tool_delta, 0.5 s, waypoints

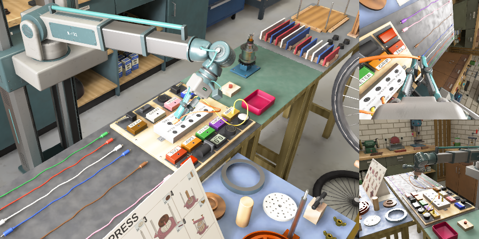R 39 779 977, -53 74 -42, -71 -66 -25, 5. Camera 960, 3 63 77, 100 -5 0

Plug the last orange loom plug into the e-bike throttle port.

R502452448511490572495
